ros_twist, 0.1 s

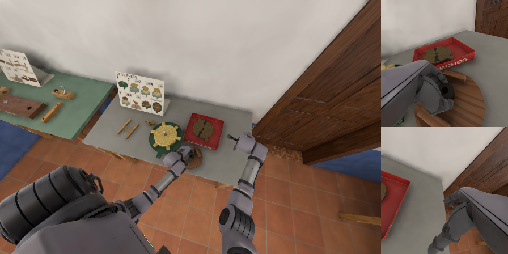R 646 11 186, 0 0 -100, 100 0 0, 96, tips 15 -12 123, 26 105 124, 5 106 125, -16 106 122, -40 102 103. L 404 211 41, 15 -34 -93, -92 -40 0, 34, tips 15 -21 124, 23 -70 125, 5 -71 125, -11 -40 62, -27 -38 56. Base. Camera 209 43 948, 36 32 -88, 66 -75 0

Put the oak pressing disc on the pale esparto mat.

right_twist: {linear: {x: 0.000, y: 0.000, z: 0.000}, angular: {x: 0.00, y: 0.00, z: 0.00}}
right_gripper: {position: 0.096}
right_thumb: {thumb_x: 0.000, thumb_y: 0.000, thumb_z: 0.000}
right_index: {index_x: 0.000, index_y: 0.000, index_z: 0.000}
right_middle: {middle_x: 0.000, middle_y: 0.000, middle_z: 0.000}
right_ring: {ring_x: 0.000, ring_y: 0.000, ring_z: 0.000}
right_little: {little_x: 0.000, little_y: 0.000, little_z: 0.000}
left_twist: {linear: {x: -0.004, y: 0.006, z: 0.011}, angular: {x: 0.00, y: 0.00, z: 0.00}}
left_gripper: {position: 0.019}
left_thumb: {thumb_x: 0.000, thumb_y: 0.000, thumb_z: 0.000}
left_index: {index_x: 0.000, index_y: 0.000, index_z: 0.000}
left_middle: {middle_x: 0.000, middle_y: 0.000, middle_z: 0.000}
left_ring: {ring_x: 0.000, ring_y: 0.000, ring_z: -0.017}
left_little: {little_x: 0.000, little_y: 0.000, little_z: -0.010}
cmd_vel: {linear: {x: 0.000, y: 0.000}, angular: {z: 0.00}}
